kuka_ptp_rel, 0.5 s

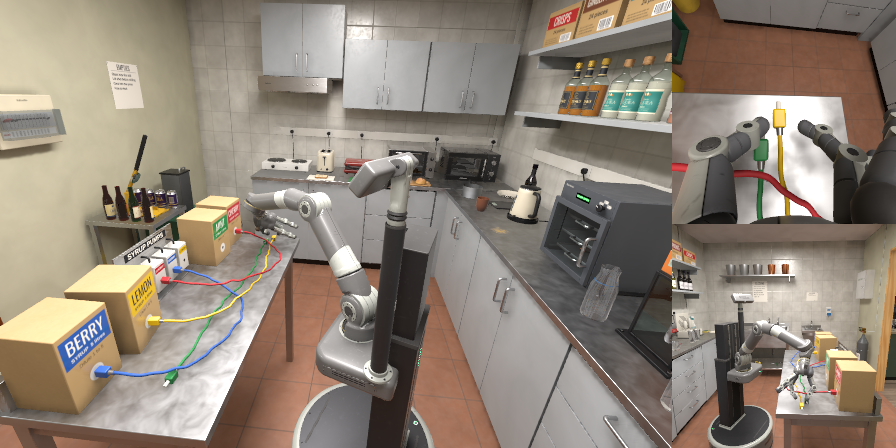R joints 23 36 6 72 -64 71 143, 697 -382 54, 10 -62 -78, -96 -27 9, 38, tips 0 -32 175, 30 125 157, 0 29 178, -30 125 157. Torso joints 535. Base. Camera -214 890 736, 37 -85 -37, -91 -41 4

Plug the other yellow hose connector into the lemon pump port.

PTP_REL {A1 0.38, A2 2.08, A3 -0.38, A4 0.59, A5 0.38, A6 -3.20, A7 2.19}
GRIP(37.9)
